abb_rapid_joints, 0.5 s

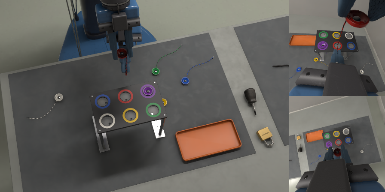R joints -21 26 111 -15 -109 20, 602 -77 360, 50 -7 -86, -13 -99 0, 27. L joints -35 9 100 -19 -59 23, 583 -65 237, 77 -21 -60, -26 -97 0, 0. Torso joints 845. Camera 1042 -199 1128, -37 16 -91, 33 94 3
T_ROB_R: MoveAbsJ [-20.5,26.2,110.6,-14.6,-108.9,19.7], vmax, fine, tool0;
T_ROB_R: g_MoveTo 26.6;
T_ROB_L: MoveAbsJ [-35.3,8.9,100.0,-18.8,-59.3,22.6], vmax, fine, tool0;
T_ROB_L: g_MoveTo 0.4;
Set_torso [845.0];

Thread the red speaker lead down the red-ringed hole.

T_ROB_R: MoveAbsJ [-20.5,26.2,110.5,-14.5,-108.9,19.7], vmax, fine, tool0;
T_ROB_R: g_MoveTo 0.0;
T_ROB_L: MoveAbsJ [-39.2,-2.0,103.4,-37.1,-39.9,39.1], vmax, fine, tool0;
T_ROB_L: g_MoveTo 0.2;
